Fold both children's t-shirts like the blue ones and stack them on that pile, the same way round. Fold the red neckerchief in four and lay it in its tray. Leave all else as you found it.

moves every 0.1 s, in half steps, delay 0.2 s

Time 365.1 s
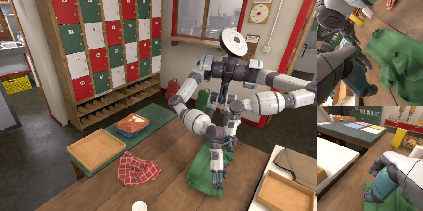C530 R592704399529593477448495415062t521517653i530599655m506599654e540671541 L624699459526594479562501578055t521479653i530405655m506404655e734614478

R538526488514500523500 L537534475512500518500e571532526
R527530494511500516500 L528532481510500513500e550524520
R516510494505500509500 L516516487505500509500
L507510499
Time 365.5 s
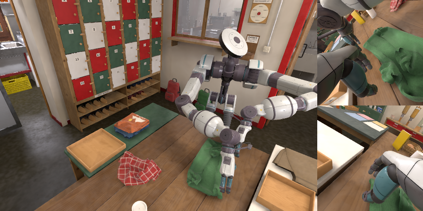C530 R599709397513598488449496414062t521517653i530599655m506599654e552666531 L631705454512598488562502578055t521479653i530405655m506404655e751620484

R500498500499500502500
hold
hold
hold
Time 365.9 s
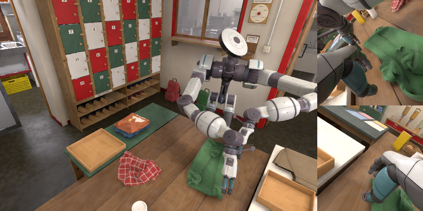C530 R600710397510599489449496414062t521517653i530599655m506599654e555665529 L633706453510599489562502578055t521479653i530405655m506404655e755621486

hold
R496496505502498501500t500506500i500496500m500497500 L508496501501500503500
R490490513503494503500t500509500i500493500m500493500 L520490504503500503500
R480478526505488504500t500512500i500490500m500490500 L543480507507502505500
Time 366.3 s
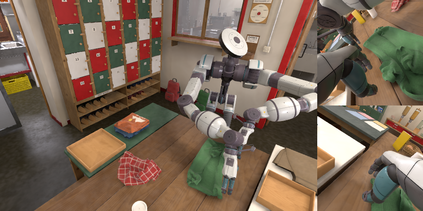C530 R600710397510599489449496414062t521517653i530599655m506599654e556665529 L633706453510599489562502578055t521479653i530405655m506404655e755621486

R473470538508482508500t500511500i500489500m500489500 L561470511508502506500
R466464549509476510500t500510500i500489500m500489500e441476527 L572464514509504508500
R465466557509472510500t500510500i500489500m500489500e435474531 L572466514511504509500
R461474560509472508500t500509500i500494500m500494500 L561472511511504509500
